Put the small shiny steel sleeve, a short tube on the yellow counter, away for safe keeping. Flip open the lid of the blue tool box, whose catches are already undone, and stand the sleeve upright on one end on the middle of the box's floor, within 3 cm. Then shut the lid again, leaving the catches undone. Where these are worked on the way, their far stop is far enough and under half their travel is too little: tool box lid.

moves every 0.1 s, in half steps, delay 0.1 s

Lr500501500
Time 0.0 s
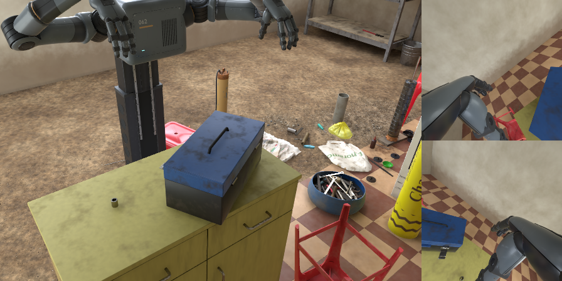C534 R437588501500600500560500420096t517487622i529606624m506607625r482607621e350594537 L551599548500600501440500580096t517513622i529394623m506393625r482393621e558599643

R500510500500498500500t500506502i499494501m500494500r501494500 L496508497497500499500t500495502i499506501m500506500r501506500
R503524501502492499500t500511502i499489501m500488500r501488500 L490520494494502496500t500489502i499511501m500512500r501512500
R506552499506484499500t500512501i499489501m500488500r501488500 L478540486488504493500i499507501
R508582498508476498500t500506500i500495500m500495500r500496500 L463562478479504488500i500505500m500505500r500505500
R511602499509470496500t500503500i500496500m500495500r500495500 L448578474473504484500t500497500r500502500
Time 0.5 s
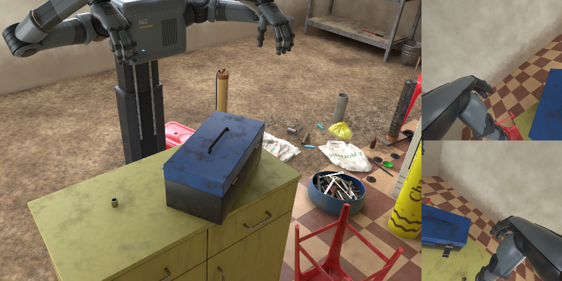C534 R438599501501600503569502427079t517499624i528594625m506595625r483595621e350603536 L547607544505599491442511581081t517502624i528403625m506404625r483404621e558605646

R512608501508468494500i500499500m500499500 L438582476470506483500t500488501i499508501m500503500
R511612504506468495500t500509501i500495501m500496500 L426582480468504484500t500499500i500501500m500501500
R510612506504468494500t500502500i500498500m500498500 L422578484468502484500t500492501i500505501m500504500
R510612506501470493500t500504500i500497500 L416572486467502482500t500506499i500497499m500499500
R510612506500472491500t500512500i499492500m500495500 L413568490467500482500m500499500e478562482
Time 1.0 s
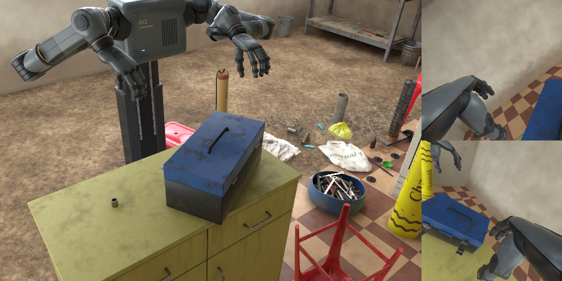C534 R442628502505599509587500451071t517503624i528590625m506592625r483591621e348626543 L528628538520590462448543574071t517495625i528409625m506407625r483405621e555622648

R512612507498474492500t500501500i500499500m500499500 L410564492470496483500t500506499e473562466
R513612509498474490500t500496499i500503500m500501500 L406562493472494482500e463568455
R513612509495476489500 L406562493471492481500e455566446
R513612509493480490500 L407560495471490481500e448562441
R514610511491482491500 L408562497473488480500e437560437
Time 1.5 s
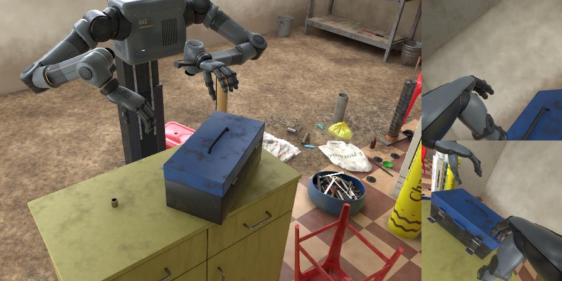C534 R446658504512599508596491472072t517503623i528591625m506592625r483591621e346641554 L504644536537572441454569555079t517501624i528406624m506405625r483405621e545639635

R517610512489482490500 L408566497475486479500e427556435
R519608511487484491500 L415568494476484478500e412566449
R518604509487486491500 L422572490478482477500e394580473
R513584509488490493500 L432582488481482478500e382584494
R511556508491494495500 L444588484484480476500e378572504
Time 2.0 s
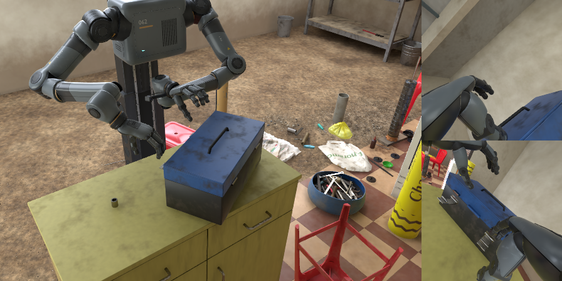C534 R451686506520598499597480487073t517502623i528591625m506592625r483591621e348650563 L482662534559548435463588531079t517501624i528406624m506405625r483405621e519659625

R507530506 L460594481486480476500e384552502
R503510501 L474596477489480476500e393528489
L488582479493484481500
L497554484497490488500
L503530492499494494500
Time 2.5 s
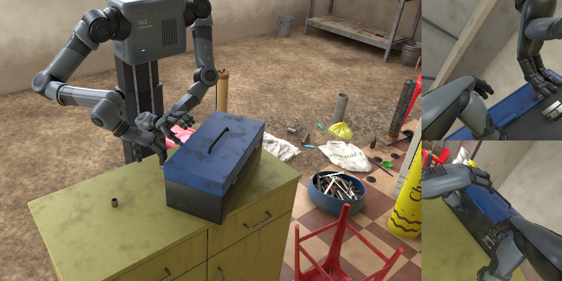C534 R451690507521598498597479489073t517502623i528591625m506592625r483591621e348651564 L476681529576529441477596517079t517501624i528406624m506405625r483405621e496666623

L504512498
hold
hold
hold
R504508498500498500500 L506498499
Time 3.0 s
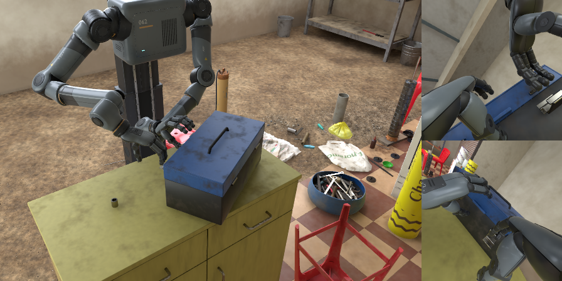C534 R451689507521598498597479488073t517502623i528591625m506592625r483591621e348651564 L476684528577527443478596516079t517501624i528406624m506405625r483405621e492666622

R511516499 L513496498
R515524499 L523494498
R514530498 L531492496502500499500
R506528499 L529494495
R496526502 L524496495
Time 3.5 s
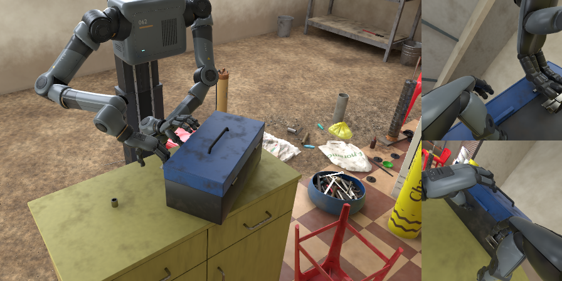C534 R455694506521598498597479489073t517502623i528592625m506592625r483591621e351653563 L481682528577528443478596517079t517501624i528406624m506405625r483405621e496665622

R488528503 L517498494
R488526503i499493501 L513498494
Ri499491500 L505488496
R490516502i499489501m500497501 L499478498
Ri499487501 L499470498
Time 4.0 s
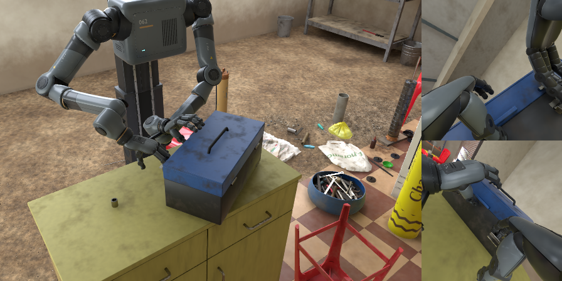C534 R454697506523597497597477489077t517502623i528598623m506594624r483591621e351654565 L485680527577528443478596517080t517502624i528406624m506405625r483405621e500665622

R490512502i499486501m500496501 L501466497
R490502502i499485501 L506458493501500502500t499497500
R490488502t500504500i499491502m500496501r500498500 L511446490502500504500t499490501
R484472494503504505500t500510500i500495501m500492500r501492500 L524434486506500508500t499490501
R474462483501510506500t500513500i500497501m500488500r501488500 L536428483508500512500t500492501
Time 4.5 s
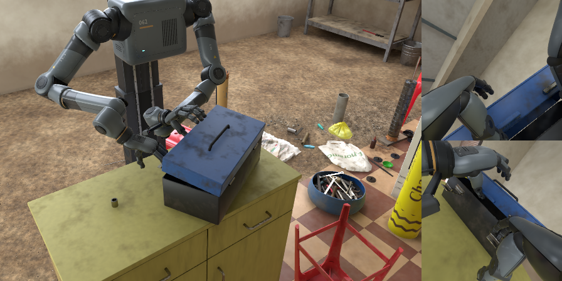C534 R453694506521598498597479488069t517506623i528593624m506589625r484589621e350653564 L487668525576532444474595520081t517504623i528406624m506405625r483405621e506663622

R456482468502520508500t500511500i500499500m500488500r501488500 L543420480509500515500t499493501e540480492
R439508451505528511500t500508500i499493500m500498500r500498500 L549418477512500516500
R432524441506532513500t500499500i500497500m500499500r500499500 L553422473512500516500
R432526439503532512500t500501500i499493500m500498500r500498500 L559426470513500518500
R432526441503532512500i499491500 L565432469513498518500
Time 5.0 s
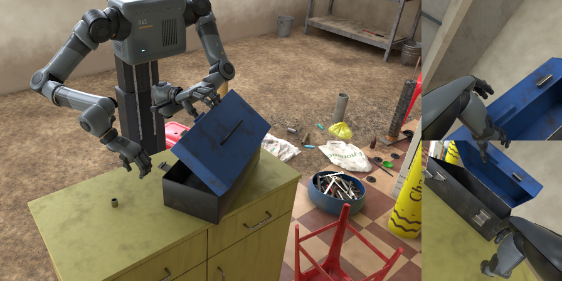C534 R437696493511599497592489463052t517515623i527587625m506580625r484580621e346650566 L500648518569551449460586531077t516499623i528406624m506405625r483405621e514658620

R431522444503532512500t500510499i500494500r500498500 L571436469513498518500t501497501
R435522447503532512500t502525495i499487499m500493499r500499500 L574444465513500518500t501498501e522472481
R439520451503528512500t500499500i500497500m500499500 L574450465513500518500e521470479
R457514465503520507500i500498500m500501500 L578460463511500519500t500499500e517472479
R474508477502512504500 L580468464511500519500t500503500i500497500m500497500r500497500e517472481
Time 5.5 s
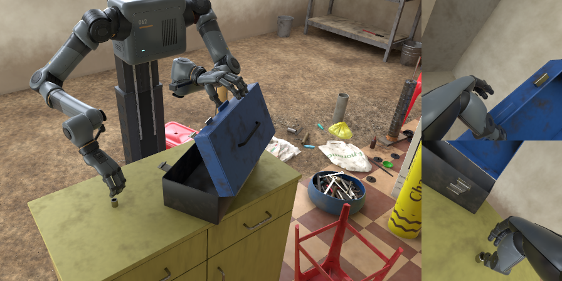C534 R421701480502600500581499442031t518527622i526576624m506574624r485577621e346650565 L518635510560567456447574540076t517498624i528406624m506405625r483405621e518653616

R489504490499506503500 L582472472512500516500t500511499i501492500m500492500r499492500
L579476489512500516500t500515498i501489499m500488500r499488500
L562480533509498514500m500491500
R501500502 L540482576506498508500
L526486598504496505500
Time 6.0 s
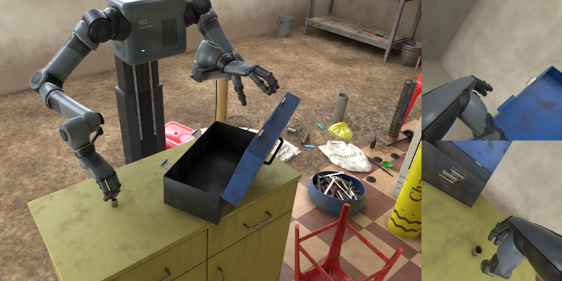C534 R419702478500600500579500438043t517517623i526577625m506577624r485577621e347650565 L537629513549580465436560547096t517512622i529394623m506393625r482393621e525649617

L520484603504496505500e522526560
L518486600504496505500e521522559
L518488589504496505500e516518552
L513494565
L508496540504498503500
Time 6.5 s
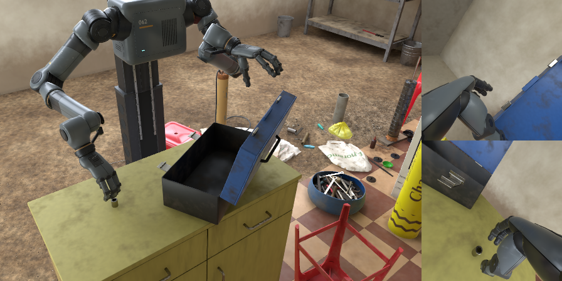C534 R419702478500600500579500438043t517517623i526577625m506577624r485577621e347650565 L542626537546583468432556547096t517513622i529394623m506393625r482393621e529655632

L503498521
hold
hold
hold
hold
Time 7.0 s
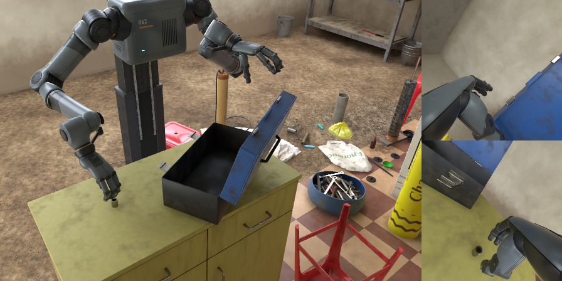C534 R419702478500600500579500438043t517517623i526577625m506577624r485577621e347650565 L543626539546583469432555548096t517513622i529394623m506393625r482393621e529655633

hold
L500500500
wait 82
R507508501t500501500i500499500r500498500
R515520504501502502500t500506500i500497500m500498500
R520534504t500502500i500499500m500499500
R517540503t500507500i500496500m500498500
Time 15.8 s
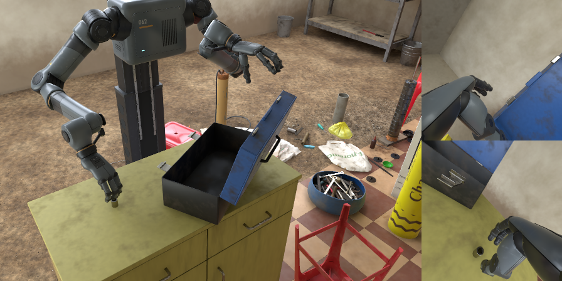C534 R421704479500600500578500438041t517518623i526576625m506577624r485576621e348651565 L542626539546583469432555548096t517513622i529394623m506393625r482393621e529655633

R510540502t500498500i500501500
R504536503i500501500
R500528500
R501522502m500501500
R500514500
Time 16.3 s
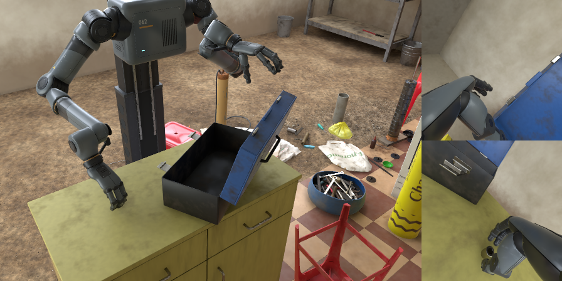C534 R423714479500600500578500438040t517519623i526575625m506575624r485575621e352655565 L542626539546583469432555548096t517513622i529394623m506393625r482393621e529655633

hold
hold
Rt500502500i500498500m500497500r500497500
Rt500504500i500495500m500495500r500495500
Rt500504500r500495500
Rt500504500i500495500m500495500r500494500
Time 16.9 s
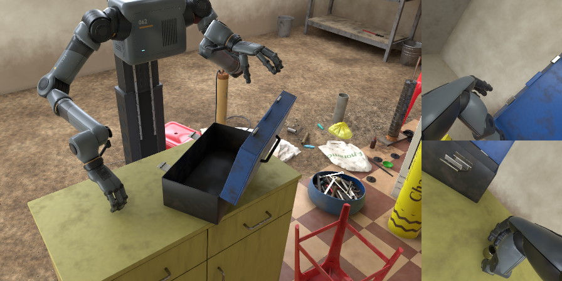C534 R423716479500600500578500438035t517521623i526573625m506572624r485572621e352655565 L543626539546583469432555548096t517513622i529394623m506393625r482393621e529655633

Rt500503500i500495500m500495500r500494500
Rt500503500i500495500m500495500r501494500
Rt500503500i500495500m500495500r501494500
Rt500503500i500495500m500495500r501494500
Rt500504500i500495500m500495500r501494500
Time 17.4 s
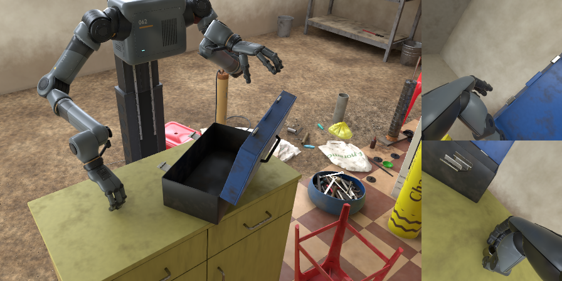C534 R423716479500600500578500438023t517525623i525565625m506565624r486563621e352655565 L543626539546583469432555548096t517513622i529394623m506393625r482393621e529655633

Rt500504500i500495500m500495500r501494500
Rt500504500i500495500m500495500r501494500
Rt500499500i500495500m500495500r501494500
Rt500505499i500498499m500499499r500499500
Rt501512497i500496498m500499499
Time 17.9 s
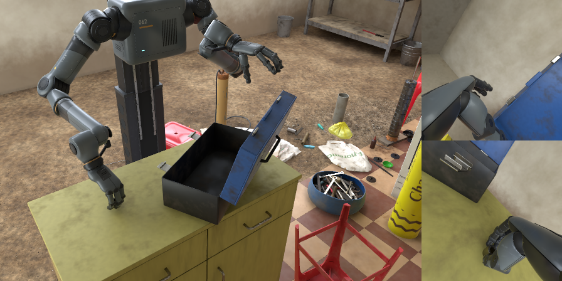C534 R423715479500600500578500438016t517527624i525559625m506559625r487554621e352655565 L543626539546583469432555548096t517513622i529394623m506393625r482393621e529655633

Rt502518495i500494497m500498498
hold
Rt501515496i499490497m500494498r500499500
Rt501514496
hold
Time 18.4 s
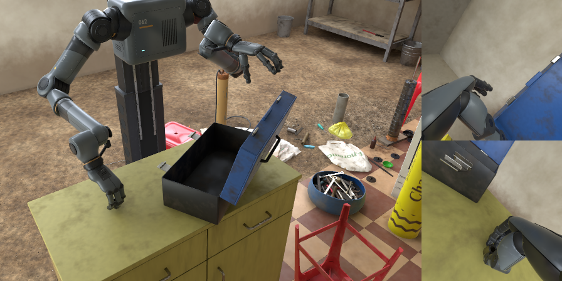C534 R423716479500600500578500438013t517531623i525561625m506561625r487555621e352655565 L543626539546583469432555548096t517513622i529394623m506393625r482393621e529655633

hold
hold
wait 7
R500484500
R500466500
R505442502
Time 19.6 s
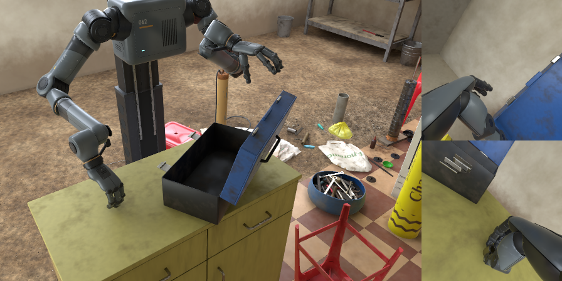C534 R423712479500600500578500438013t517530623i525560625m506560625r487554621e351654565 L543626539546583469432555548096t517513622i529394623m506393625r482393621e529655633

R513422505
R532414511502498499500
R554418521502496499500
R567422526500496500500
R578426530500496500500
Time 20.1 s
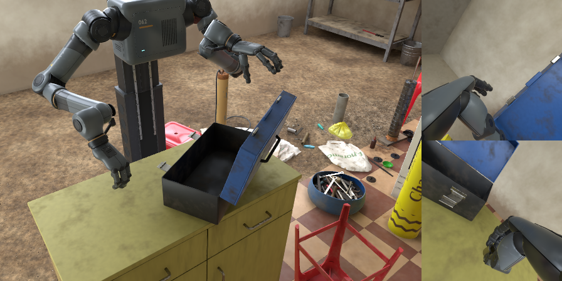C534 R433691483500600500580500439013t517530623i525560625m506560625r487554621e351651560 L542626539546583469432555548096t517513622i529394623m506393625r482393621e529655633

R584436533500496500500
R588442536500494500500
R592454536502494499500
R598464538502494499500
R601478541500494500500
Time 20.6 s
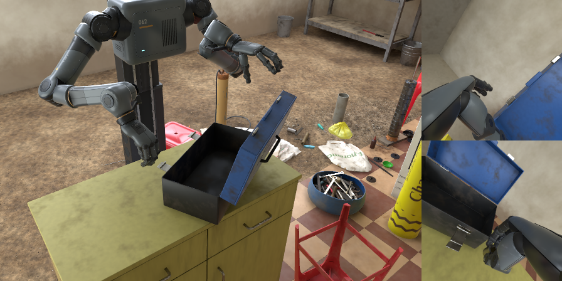C534 R457677493500600501582501443013t517530623i525560625m506560625r487554621e362652550 L542626539546583469432555548096t517513622i529394623m506393625r482393621e529655633

R602486543500494500500
R602494543499494498500
R602498543499494498500
R602500543502494499500
R601502541502494499500
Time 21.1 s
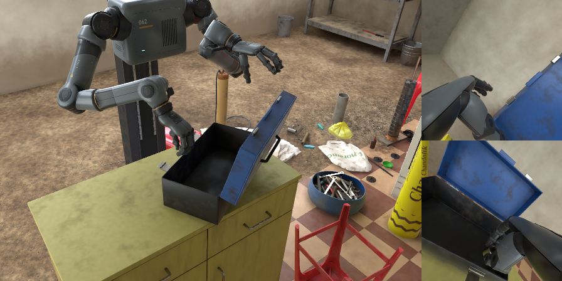C534 R485675504500600501585501448013t517530623i525560625m506560625r487554621e382655543 L543626539546583469432555548096t517513622i529394623m506393625r482393621e529655633

R599514542499494498500
R595528542499494498500
R578554534499494498500m500493497
R558578525
R531598514500498500500
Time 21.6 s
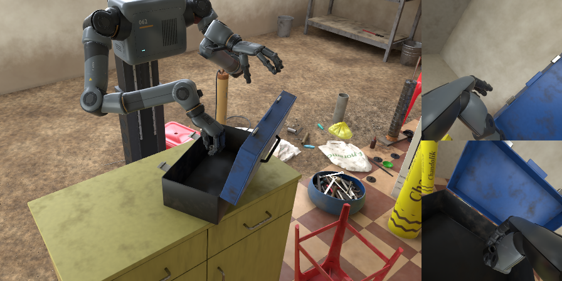C534 R507686514500600501588501452013t517530623i525560625m506560625r487554621e400658544 L543626539546583469432555548096t517513622i529394623m506393625r482393621e529655633

R510606506
R498604501
R496596502499500498500
R496572502
R496546502
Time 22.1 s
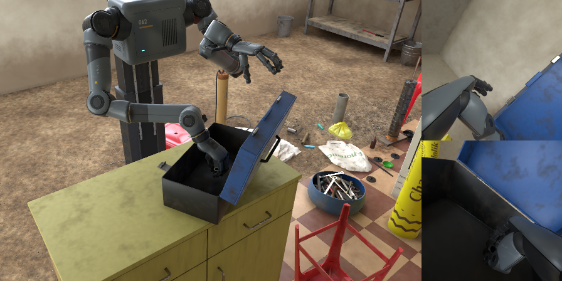C534 R509711515500600501588501452013t517530623i525560625m506560625r487554621e401663551 L543626539546583469432555548096t517513622i529394623m506393625r482393621e529655633

R497528499
R498520501
R498510501t502514497
hold
hold
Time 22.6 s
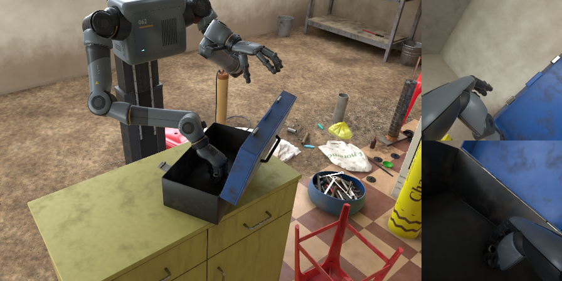C534 R509714515501600500588500452013t517530624i525559625m506560624r487554621e401663552 L542626539546583469432555548096t517513622i529394623m506393625r482393621e529655633

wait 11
Rt503515495i499492497
hold
hold
hold
Rt501508498i500495499m500497499
Rt500501500i500499500m500499500
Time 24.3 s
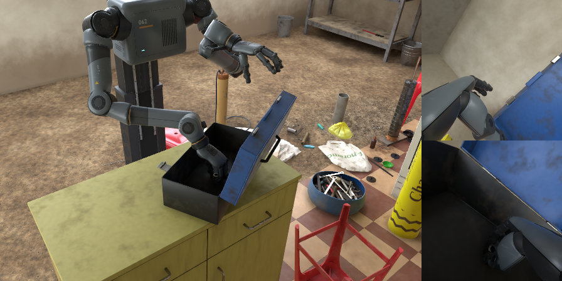C534 R509715515501600500588500453014t517530623i525560625m506560624r487554621e401663552 L542625539546583469432555548096t517513622i529394623m506393625r482393621e529655633

Rt500499500i500501500m500501500r500501500
Rt500499500i500502500m500502500r500502500
Rt500498500i500502500m500502500r500503500
Rt500498500i500503500m500503500r500504500
Rt500497500m500503500
Rt500499500i500503500m500504500r500504500
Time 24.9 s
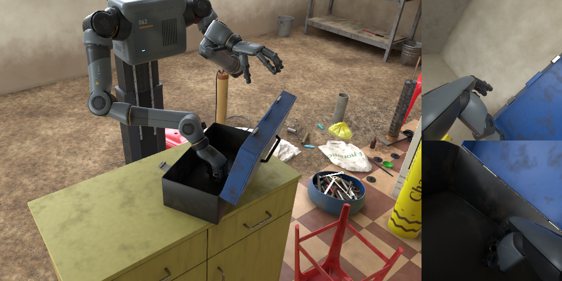C534 R509716515500600501588500452019t517527623i525563625m506562625r487557621e401664552 L543626539546583469432555548096t517513622i529394623m506393625r482393621e529655633

Rt500501500i500503500r499508500
Rr499508500
Rt500497500i500505500m500505500r499510500
R500500500
hold
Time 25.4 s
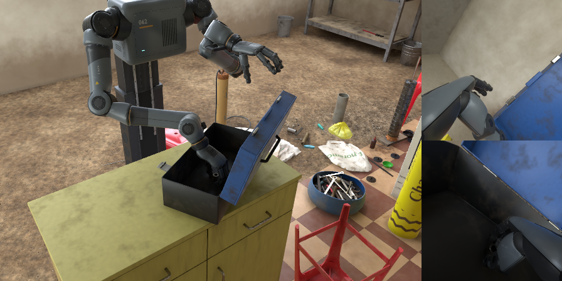C534 R509715515500600501588500452026t517525623i525568625m506568625r485569621e401664552 L543626539546583469432555548096t517513622i529394623m506393625r482393621e529655633

hold
Rt500496500i500504500m500503500r500503500
Rt500495500i500505500m500504500r500504500
Rt500496500
hold
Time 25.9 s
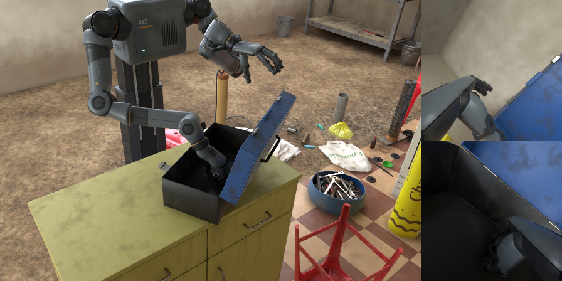C534 R509716515500600501588500452037t517520623i526574625m506573625r485574621e401664552 L543626539546583469432555548096t517513622i529394623m506393625r482393621e529655633

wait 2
R500494500t500498500i500502500m500502500r500502500
R500480500
R500462500m500502500
R500446500
R502428499
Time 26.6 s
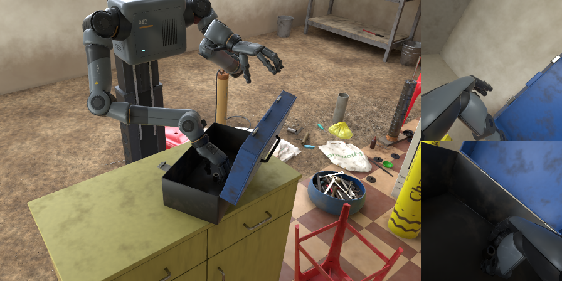C534 R509710515500600500588500452043t517517623i526577625m506576625r485577621e400663550 L543626539546583469432555548096t517513622i529394623m506393625r482393621e529655633

R501408497
R501396497
R498392496
R489396490
R468404475
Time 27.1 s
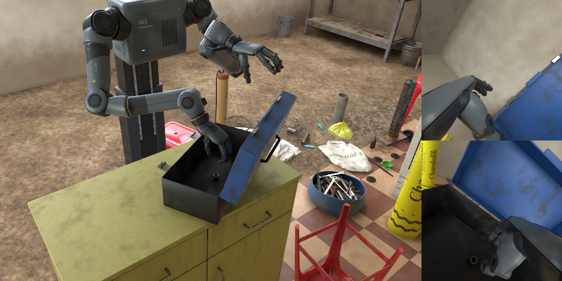C534 R508684514500600500588500453043t517517623i526577625m506577625r485577621e401658544 L543626539546583469432555548096t517513622i529394623m506393625r482393621e529655633

R447422459 L499500494
R429446447 L500498480501500502500
R416470440 L497498457502500504500
R411484434 L498496430503500507500
R411492434 L501502409506502508500
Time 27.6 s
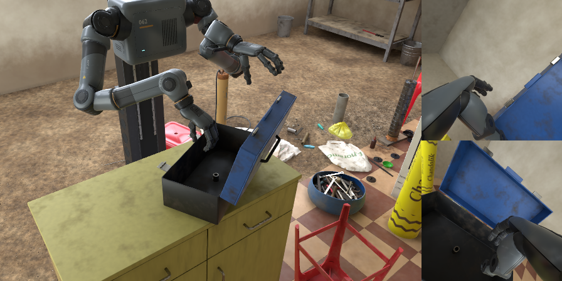C534 R491669502500600500588500453043t517517623i526577625m506577625r485577621e388653540 L543625533544584470431553548096t517513622i529394623m506393625r482393621e528652625

R411492434 L508514399507502510500
R415492436 L512528399505500511500e487460440
R415490436 L517540404504500509500
R413492437 L521548413503502507500
R416492440 L521552417503502507500e489466463
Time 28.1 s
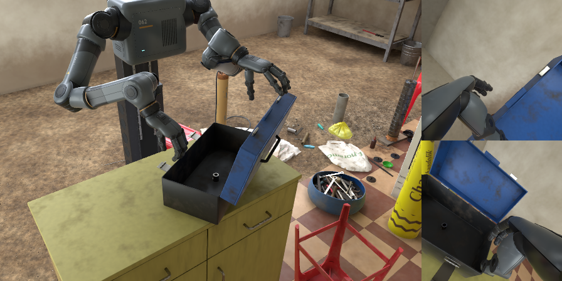C534 R470667485500600500588500453043t517517623i526577625m506577625r485577621e376650540 L544631509537589475427545551096t517513622i529394623m506393625r482393621e525644612

R430492449 L519548432503502505500e501460469
R452496465 L514532454500502504500e506468480
R473498480 L510518475e506480490
R488498494 L506508490
R498496501500502500500 L502502499500500500500
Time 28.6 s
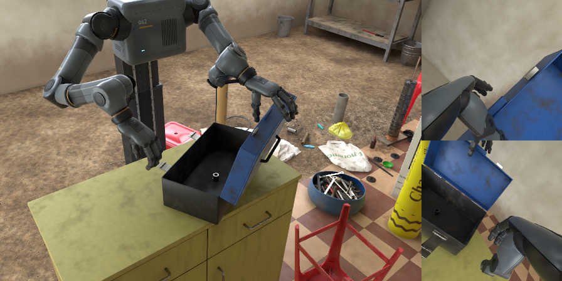C534 R454665473500600500588500453043t517517623i526577625m506577625r485577621e369646540 L548641493533592477425540553096t517513622i529394623m506393625r482393621e524635604

hold
R500500500
L500500500
hold
hold
